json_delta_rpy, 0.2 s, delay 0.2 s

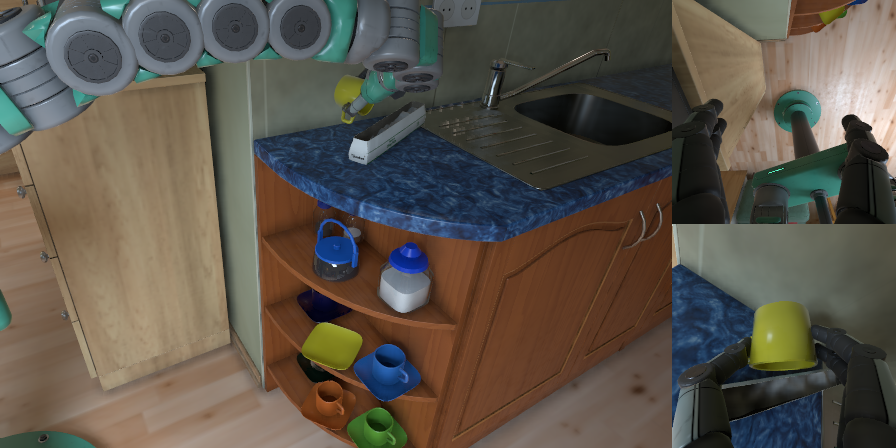R 841 -379 610, 46 74 -49, 79 -8 61, 59, tips 0 -40 145, 12 35 146, -12 38 146. L 528 -78 719, 0 0 -100, -47 -88 0, 126, tips 0 75 145, 12 -74 147, -12 -74 147. Camera 1 -908 928, 69 47 -55, 58 -81 5

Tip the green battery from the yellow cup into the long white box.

{"right": {"position": {"x": 0.0, "y": -4.8, "z": -5.8}, "rotation": {"roll": 4.9, "pitch": -1.5, "yaw": -0.8}, "grip": 0.35}, "left": {"position": {"x": 0.0, "y": 0.1, "z": 0.0}}}
